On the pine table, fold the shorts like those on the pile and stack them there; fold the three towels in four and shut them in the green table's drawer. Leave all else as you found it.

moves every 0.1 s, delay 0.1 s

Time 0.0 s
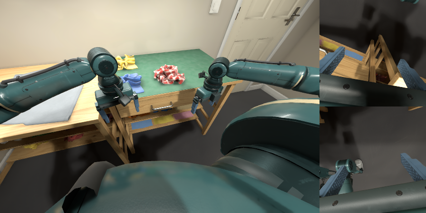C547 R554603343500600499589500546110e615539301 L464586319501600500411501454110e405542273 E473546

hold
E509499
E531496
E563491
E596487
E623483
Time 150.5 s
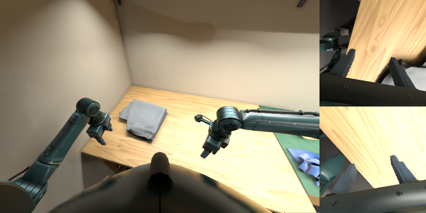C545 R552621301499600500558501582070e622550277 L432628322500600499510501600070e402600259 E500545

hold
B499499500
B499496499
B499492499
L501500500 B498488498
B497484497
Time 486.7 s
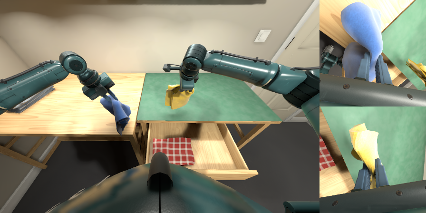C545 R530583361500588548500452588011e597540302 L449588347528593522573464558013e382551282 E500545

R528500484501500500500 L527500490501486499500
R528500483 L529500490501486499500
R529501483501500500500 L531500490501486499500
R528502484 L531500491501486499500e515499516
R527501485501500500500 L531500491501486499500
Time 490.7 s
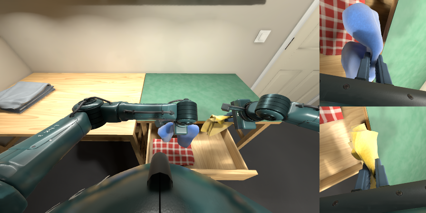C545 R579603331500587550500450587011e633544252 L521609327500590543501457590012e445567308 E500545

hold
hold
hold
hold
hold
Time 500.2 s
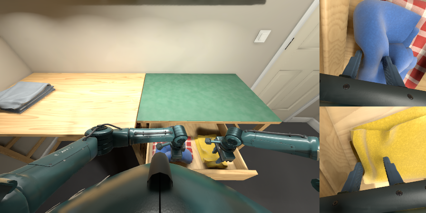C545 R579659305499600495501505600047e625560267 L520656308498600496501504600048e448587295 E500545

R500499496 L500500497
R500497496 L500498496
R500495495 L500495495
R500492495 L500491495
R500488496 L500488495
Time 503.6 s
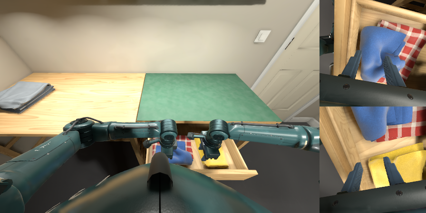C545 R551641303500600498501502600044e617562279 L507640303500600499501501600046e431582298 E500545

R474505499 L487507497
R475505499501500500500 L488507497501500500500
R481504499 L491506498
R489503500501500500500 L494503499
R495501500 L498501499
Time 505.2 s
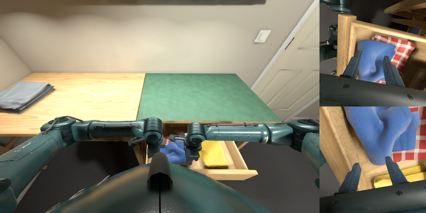C545 R534645303500600498501502600052e604569290 L494631305501600505501495600043e417577298 E500545

R490503500 L483482508502500501500
R490503500499500500503 L483484510502500500500
R491504501499500500500 L483486511
R491504501 L483486513502500500500
R491505500499500500500 L483488514502500500500
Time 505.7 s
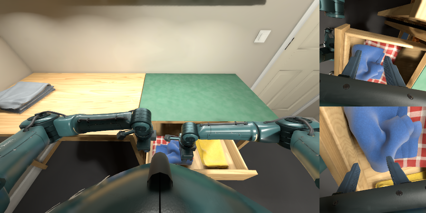C545 R528647303500600495501505600055e599571292 L484621310500600509501491600046e408571297 E500545

R492505500 L483488515502499500503
R494506500499500500500 L483489515502500500500
R494506500499500500503 L483490515502500500500
R496508500 L483490516
R498511500 L483490517
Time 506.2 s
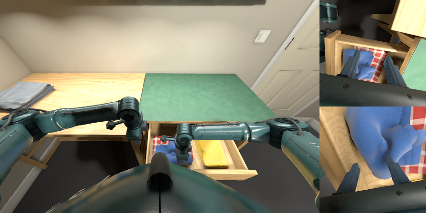C545 R524650303501600493501507600058e595574294 L475615318500599513501487599049e400565294 E500545

R498515500 L484491517
R499517500 L485492517
R500514500 L488495513
R500509500 L493497508
R500504500
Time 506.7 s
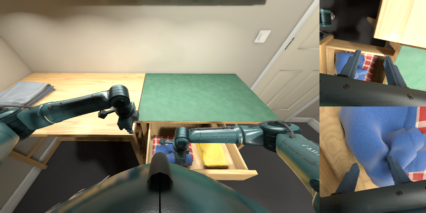C545 R524658303500600493501507600058e593577293 L467611326501599513501487599049e396562292 E500545

L499499501
L500500500
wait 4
R500501500
hold
R500501500
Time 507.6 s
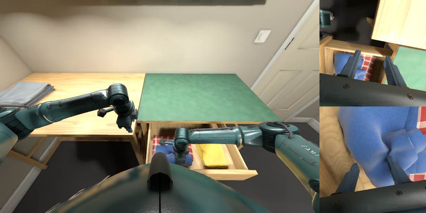C545 R524659303500600493501507600058e593578293 L467611327500599513501487599049e396562292 E500545

R500501500
R500502500
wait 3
R500501500
hold
hold
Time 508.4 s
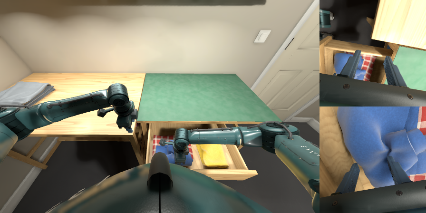C545 R524660303500600493501507600058e593578292 L467611327500599513501487599049e396562292 E500545

R500501500
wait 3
R500500500500500500493
R500500501501500501500
R500500501503500501489
R500501501503500500500
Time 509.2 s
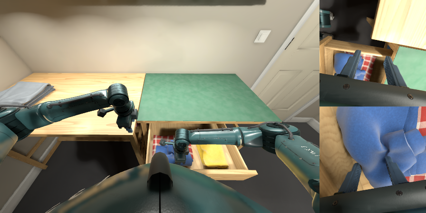C545 R524660304499600496501504600043e593578292 L467611327500599513501487599049e396562292 E500545

R500501501503500500490
R500501501503500500490
R500501501503500500492
R500501502504500500500
R500501502503500500490
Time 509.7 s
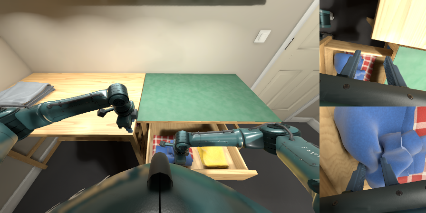C545 R524660305499600502501498600027e593578292 L467611327500599513501487599049e396562292 E500545

R500501502
R500501502500500500490
R500501501500500500490
R500501501500500500493
hold
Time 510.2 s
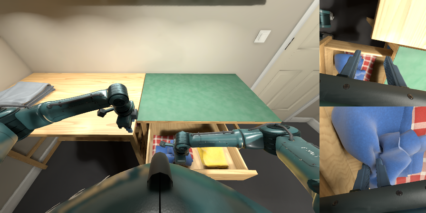C545 R524661305500600503501497600011e593579292 L467611327500599513501487599049e396562292 E500545

R500501501
hold
hold
R500501500501500500505
hold
R500502500
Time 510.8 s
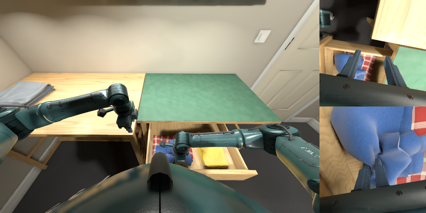C545 R524661305500600503501497600011e593579291 L467611327500599513501487599049e396562292 E500545

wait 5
R500501501
hold
R500501500
R500502500
hold
hold
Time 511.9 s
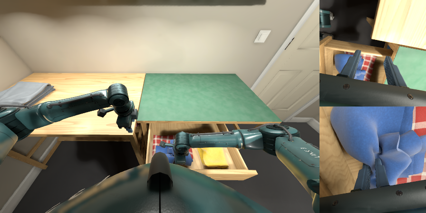C545 R524661305499600503501497600011e593579291 L467611327500599513501487599049e396562293 E500545

hold
R500501501500500500490
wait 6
R500502500
hold
hold
hold
R500498501501500500500
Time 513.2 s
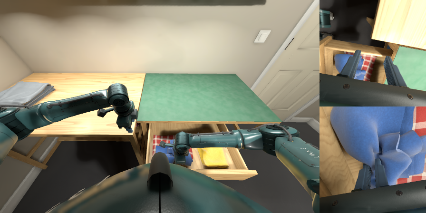C545 R524662305499600503501497600010e593579291 L467611327500599513501487599049e396562293 E500545

R500494502502499499500
R500490503503499499500
R500488502504500500500
R501486503504500500500
R500485503504500500500
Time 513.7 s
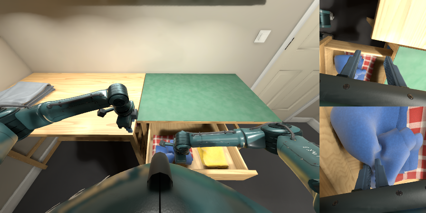C545 R524656306500600508501492600010e594577292 L467611327500599513501487599049e396562292 E500545

R500486503504500500500
R500487503504500500500
R500486503504500499500
R500486504504500499500
R500486505503500500500
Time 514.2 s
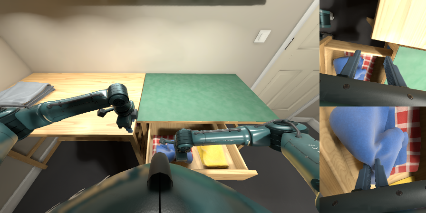C545 R524648308501599515501485599010e596574293 L467611327500599513501487599049e396562292 E500545

R500486505503499500500
R501486505504499500500
R500487505504500500500
R500491504
R500494502502500500500
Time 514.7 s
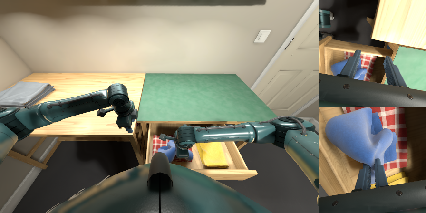C545 R524641311501598520500480598010e597572293 L467611327500599513501487599049e396562292 E500545

hold
hold
hold
hold
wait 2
R500493501
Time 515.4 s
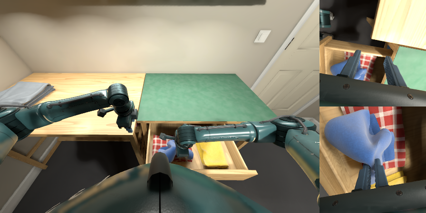C545 R524641311501598521501479598010e597571293 L467611327500599513501487599049e396562292 E500545

R500484501501500500500
R500476503
R500470505502500500500e503484506
R500467505502500500500
R500467506502500500500
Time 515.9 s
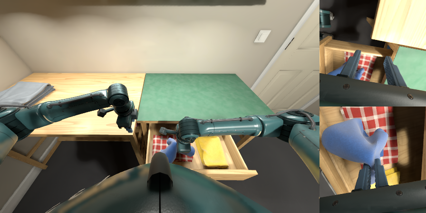C545 R524627313500597523501477597010e599565296 L467611327500599513501487599049e396562292 E500545

R500467507502500500500
R500467508502500500500
R500467509503500500500
R500468509503500500500
R500468509503500500500
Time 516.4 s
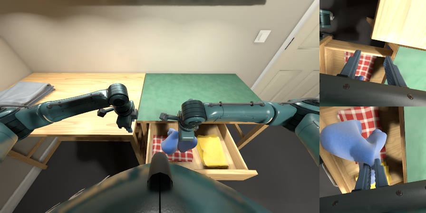C545 R524609317500596527501473596009e599556298 L467611327500599513501487599049e396562292 E500545

R500468510503500500500
R500469511503500500500
R500470513503500500500e498481504
R500471517504500500500
R500473521504500500500
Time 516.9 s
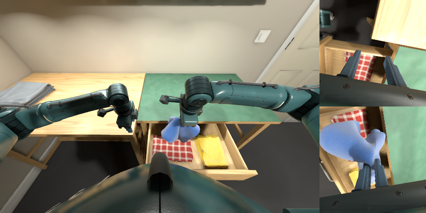C545 R524591324500595532501468595009e599547300 L467611327500599513501487599049e396562292 E500545

R500479525505500500500
R500483529506500500500
R501486532506500500500
R501488533505500500500
R501490533505500500500
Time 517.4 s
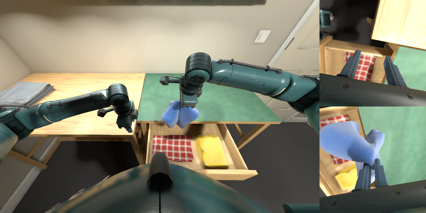C545 R525582341500592540501460592009e597542302 L467611327500599513501487599049e396562292 E500545

R500492533505500500500
R500494533505500500500
R501496534505500500500
R501498534505500500500
R501499534505500500500e493496504
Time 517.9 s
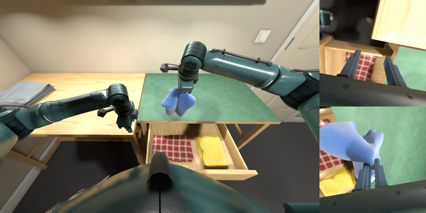C545 R525580359501588547501453588009e593542304 L467611327500599513501487599049e396562292 E500545

R501500533504500500500 Le499497501
R501500533504500500500
R501501534505500500500
R501502534505499500500
R500502533504499500500
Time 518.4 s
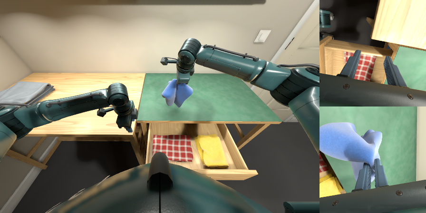C545 R525580378500585553501447585009e587541307 L467610327500599513501487599049e396561293 E500545

R500502533504500500500
R500503533504500500500
R501504534503500500500
R501504534503500500500
R500504531503500500500
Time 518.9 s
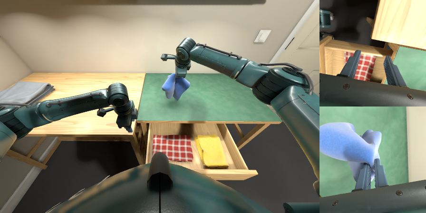C545 R526582397500582557501443582009e576542310 L467610327500599513501487599049e396561293 E500545

R500503523
R500502514502500500500
R499501506
hold
R500500500
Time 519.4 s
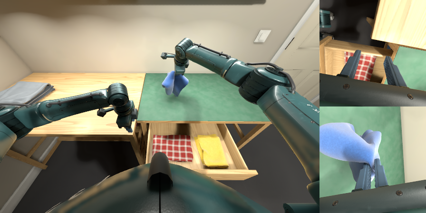C545 R526583404501581559501441581009e570543311 L467610327500599513501487599049e396561293 E500545

hold
hold
hold
hold
hold
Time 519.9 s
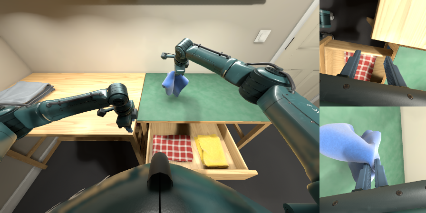C545 R526583404501581559501441581009e570543311 L467610327500599513501487599049e396561293 E500545

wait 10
R500500500
R500503500
R500507498500500500500
R500511494499500500500
R499512491499500500500
